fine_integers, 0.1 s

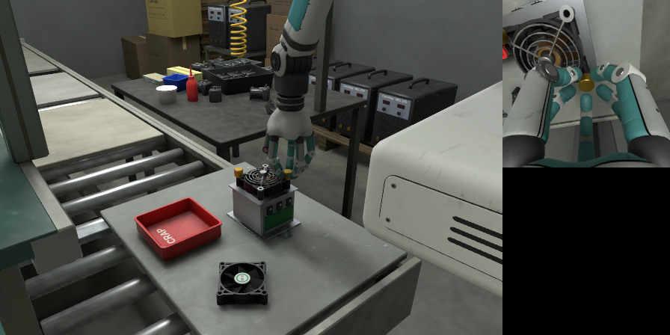R 588 -175 145, 0 0 -100, -96 -29 0, 29, tips 0 -23 147, 21 -7 147, 13 18 147, -13 18 147, -22 -7 146. Base. Camera 28 452 566, 66 -60 -44, -68 -73 -1
58755,-17532,14479,-25218,18725,47,2918,0,-2272,14669,2138,-693,14671,1327,1799,14700,-1330,1838,14683,-2209,-704,14647,0,0,0

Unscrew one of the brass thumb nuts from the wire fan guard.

58726,-17504,14383,-25250,18680,41,2432,0,-1872,14669,1738,-593,14671,1027,1499,14700,-1130,1538,14683,-1909,-604,14647,0,-4,1
